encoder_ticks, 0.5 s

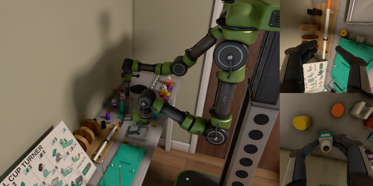R joints 2 32 56 -37 -73 -107, 677 -297 846, -1 2 -100, -38 92 2, 29, tips 0 -25 145, 12 22 147, -12 22 147. L joints -3 -8 119 0 -106 3, 506 202 928, 71 0 -71, -71 0 -71, 47, tips 0 33 145, 12 -31 147, -12 -31 147. Torso joints 684. Base. Camera 157 1104 1751, 25 -81 -53, -95 -30 2
2066,2409,2680,1631,1219,828,29,0,-25,145,12,22,147,-12,22,147,2010,1953,3407,2045,844,2086,47,0,33,145,12,-31,147,-12,-31,147,684,0,0,2048

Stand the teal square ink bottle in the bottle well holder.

2058,2360,2820,1634,1121,796,12,0,-9,139,12,10,143,-12,10,143,2010,1953,3408,2045,843,2086,47,0,33,145,12,-32,146,-12,-32,146,683,0,0,2048
